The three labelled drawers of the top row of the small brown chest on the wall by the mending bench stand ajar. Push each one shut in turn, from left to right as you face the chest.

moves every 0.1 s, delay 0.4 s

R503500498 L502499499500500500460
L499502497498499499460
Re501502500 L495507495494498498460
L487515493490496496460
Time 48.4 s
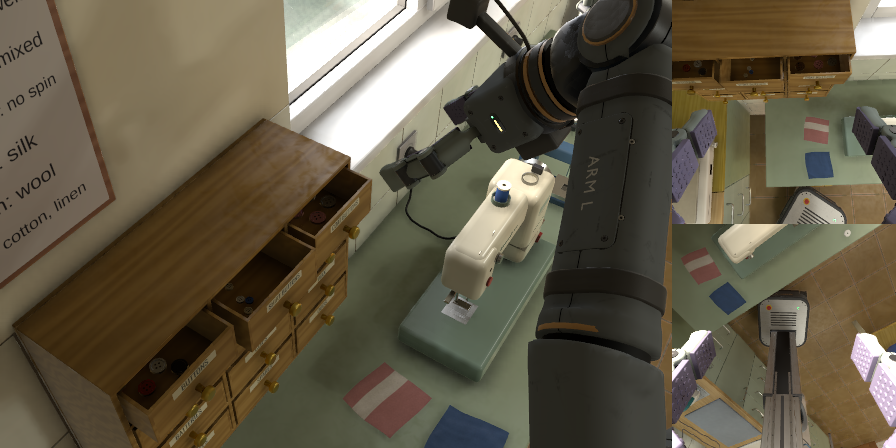C546 R597625465500600500593500538106e651596410 L519607376444573539557501582106e538604284

L480523493486495495460
L473531492483495493460
L469536491482494493460
L466540490481494492460
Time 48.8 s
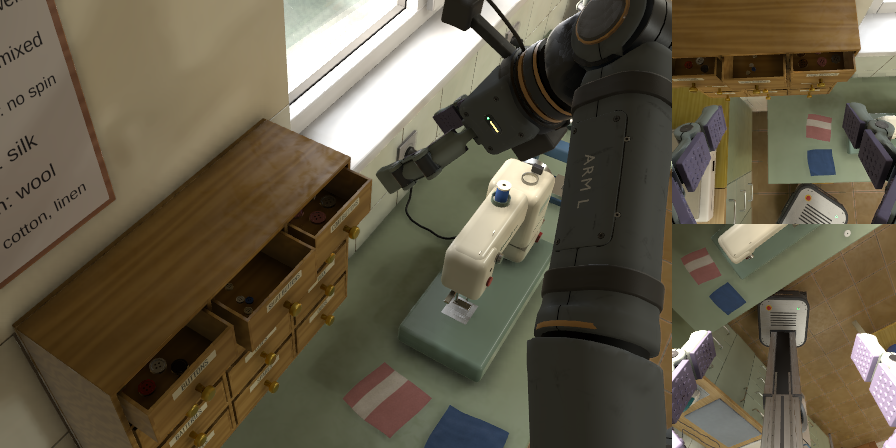C546 R597626465500600500593500538106e651596410 L517609375445576534556504583081e538602284

L464544488480494492463
L462546486480494492500
L462548483480494493500
L463549481481494494500
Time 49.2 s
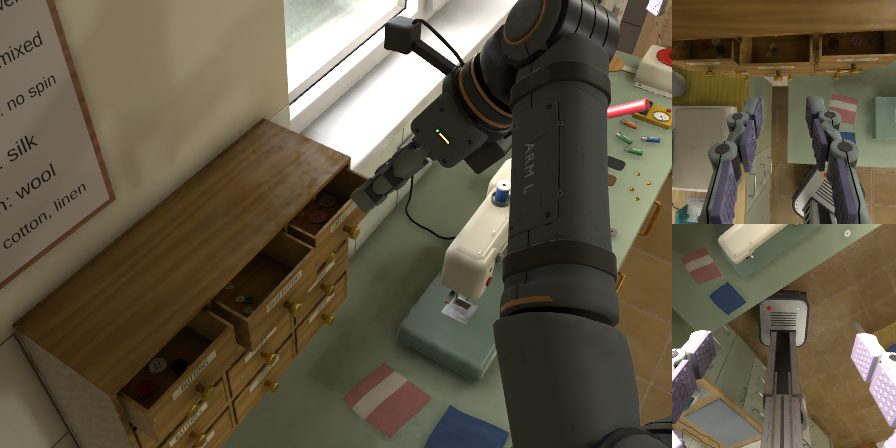C546 R597626465500600500593500538106e651597410 L507620373450585515552515584022e536601288

L463550479482495494500
Re501496497 L464550478483495495500
Re501496497 L464550476485496495500
L467549475487497497500
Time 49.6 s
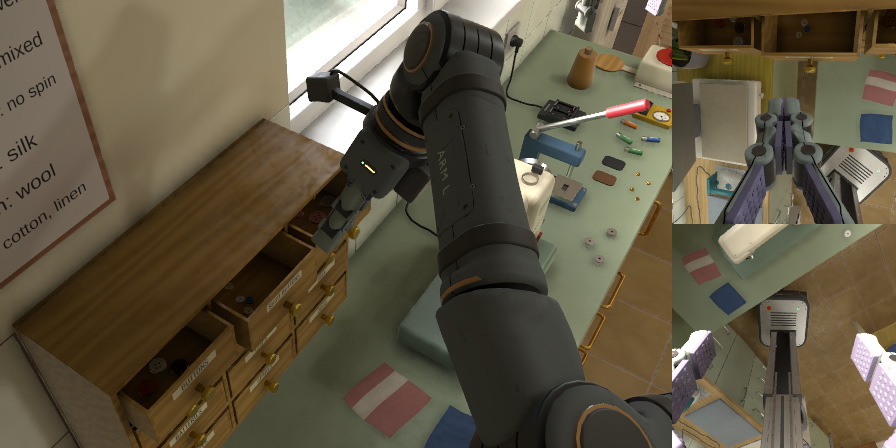C546 R596626465500600500593500538106e651597410 L496633369457590495549528583000e534601293

L469547475489498498500
L473544477491499499500
L476540479493500500500
R505500497 L484530484495500501500
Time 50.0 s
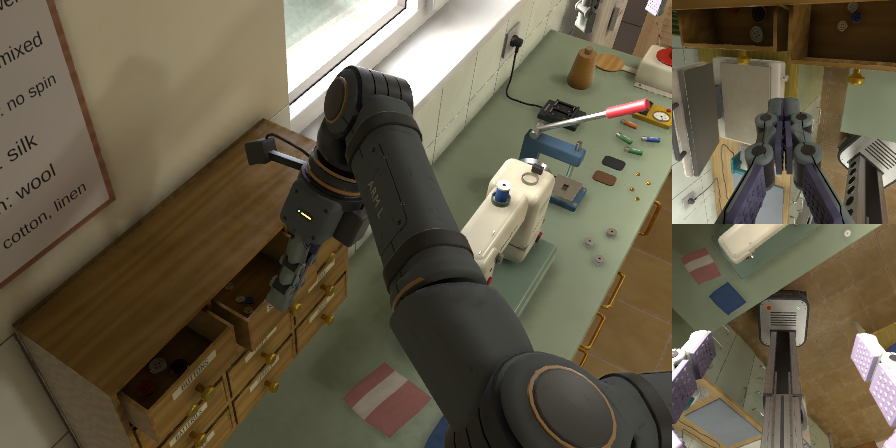C546 R596626465500600500593500538106e651595410 L482652362464590475546541579000e531605299

L492517490
hold
hold
hold
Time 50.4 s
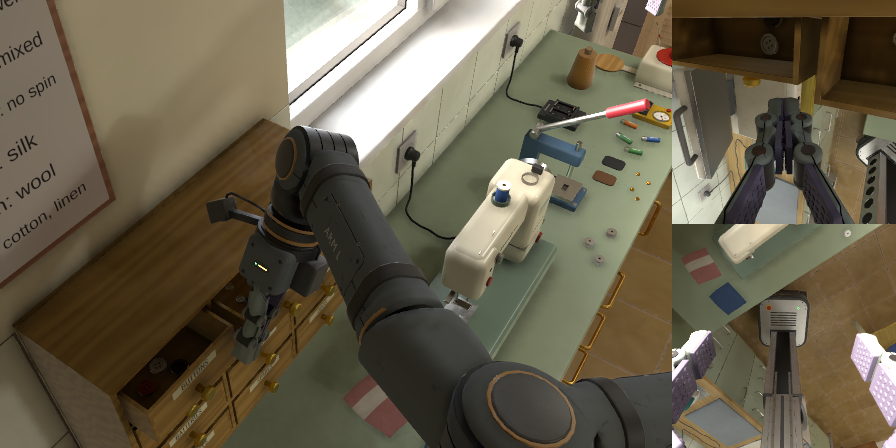C546 R596625465500600500593500538106e651596410 L474664356466588467546546575000e529609301

hold
hold
L501499498
Re499503500 L495498500502502501500
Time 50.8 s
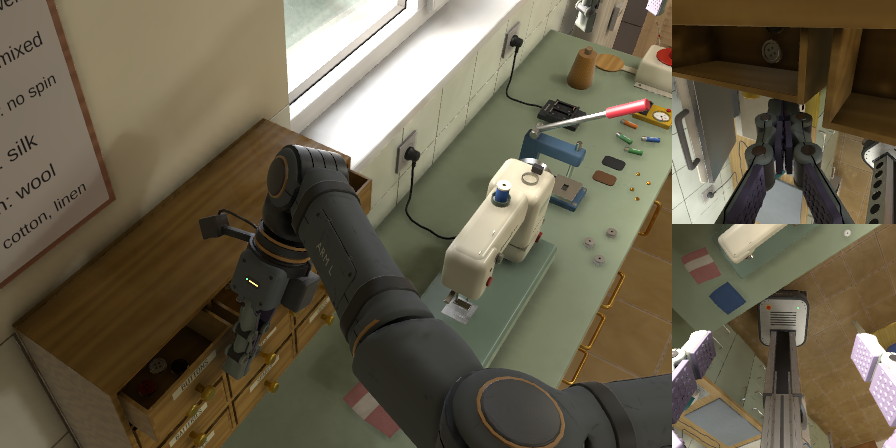C546 R597625465500600500593500538106e651595410 L472667355465587465546548575000e528612301

L489496502503503502500
L484496505505504503500
L483496508505504502500
L482498510505504502500
L482498511505503501500
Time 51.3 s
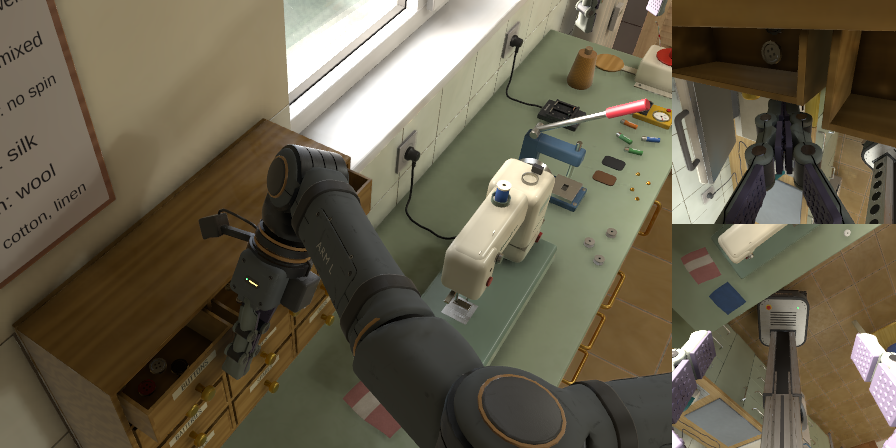C546 R597626465500600500593500538106e651595410 L472667355465587466546548575000e528611301

L484498510504503501500
L487498509504502500500
L492498506
hold
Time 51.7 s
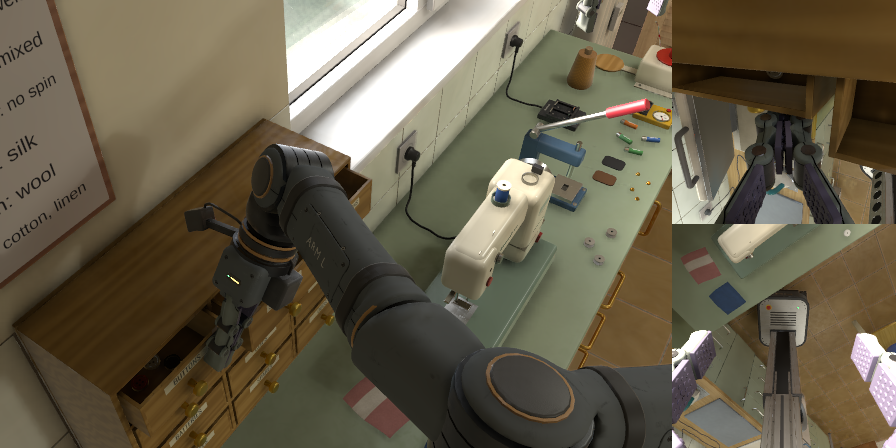C546 R597625465500600500593500538106e651596410 L466667358462588472548545575000e529607304

hold
hold
hold
hold
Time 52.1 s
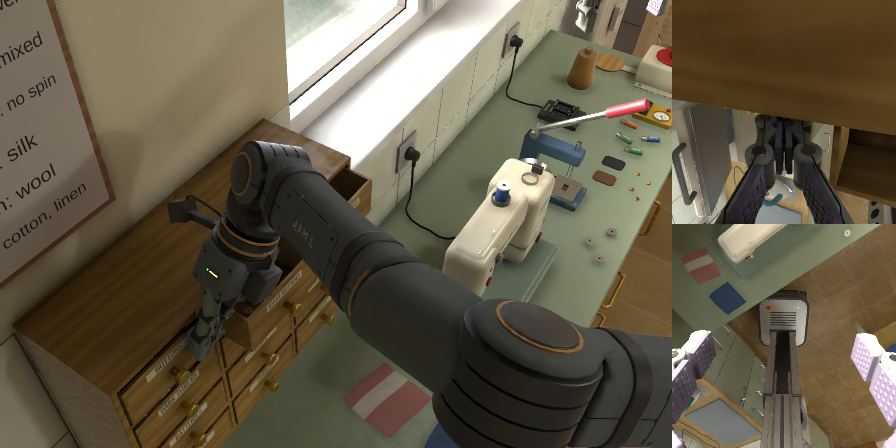C546 R597626465500600500593500538106e651596410 L461667361462589476550542576000e530601309

L510496488496499497500
L521495477493498493500
L536495473490499489500
L548496478490500489500
L554497496493504492500
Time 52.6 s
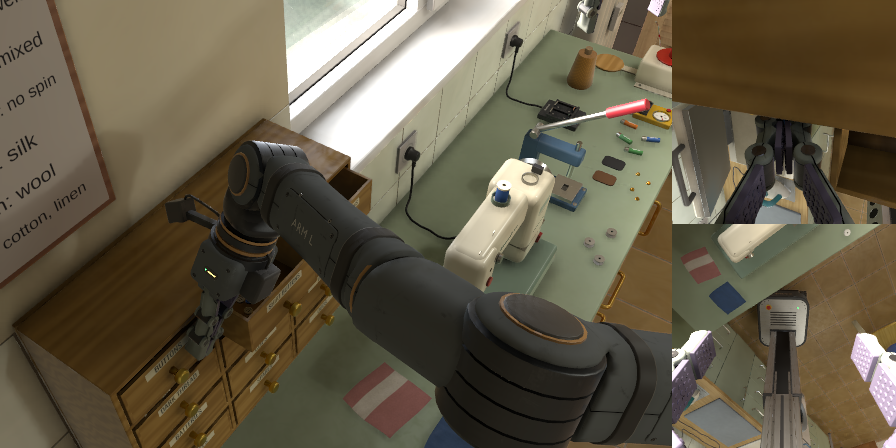C546 R597625464500600500593500538106e651596410 L461667361462589476550542576000e530600309

L554499514498507496500
L545501531503509501500
L532502539508510504500
L513502536509509505500
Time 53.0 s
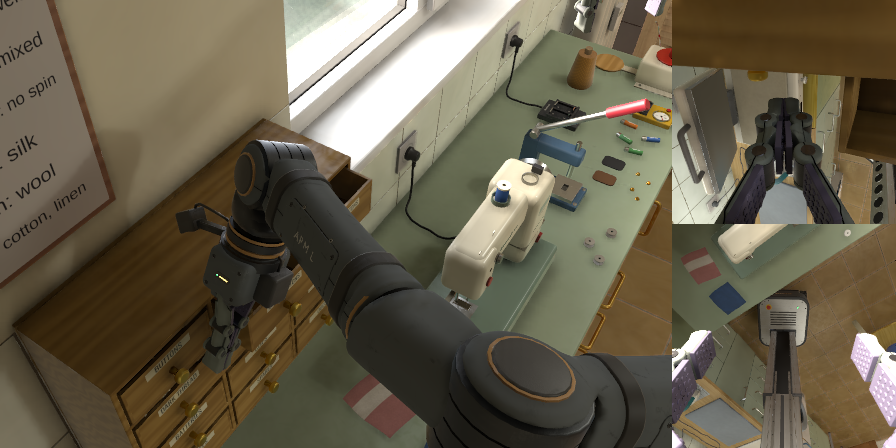C546 R596626465500600499593500538106e651596410 L469666356470590469554543573000e529607303

L497501528508507504500
L484500519506505503500
L479500515505504502500
L478499515504503502500
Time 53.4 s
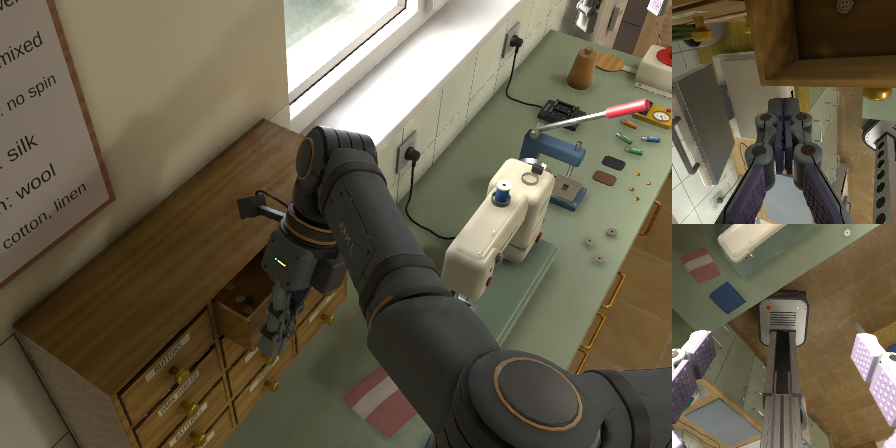C546 R597625465500600500593500538106e651596410 L484666365467591474561542568000e530604303

L478498515503502503500
L481498514503502503500
L485498512
hold
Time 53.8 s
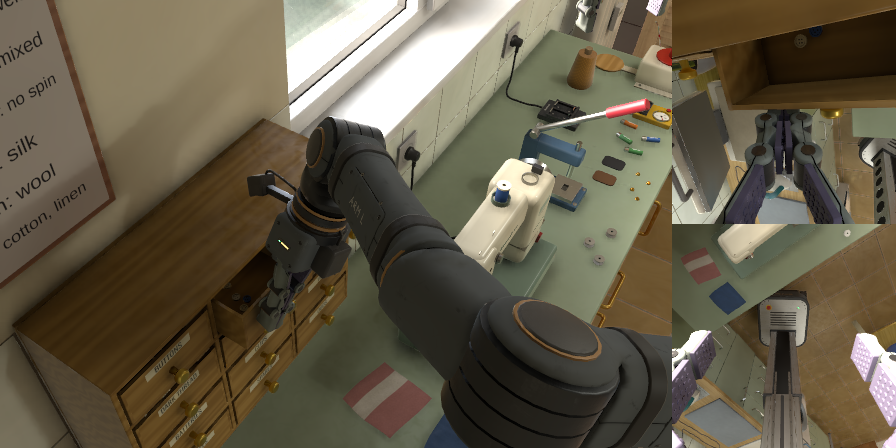C546 R597625465500600500593500538106e651596410 L480667371463591481563540567000e531598307

hold
L500498500
hold
hold
